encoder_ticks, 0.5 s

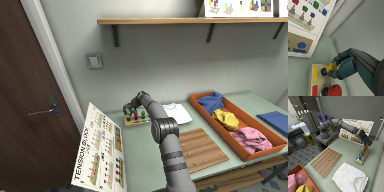R joints 6 56 8 51 31 48 -64, 676 72 893, 5 5 -100, 70 71 7, 21, tips 12 22 105, 20 54 106, 5 55 105. Torso joints 490. Base. Camera 25 134 1482, 80 -22 -56, -27 -96 0
2117,2685,2142,2628,2396,2599,1321,21,12,22,105,20,54,106,5,55,105,490,0,0,2048

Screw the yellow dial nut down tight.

1743,2592,1703,2858,2296,2346,2080,5,14,39,100,18,44,103,5,48,103,490,0,0,2048
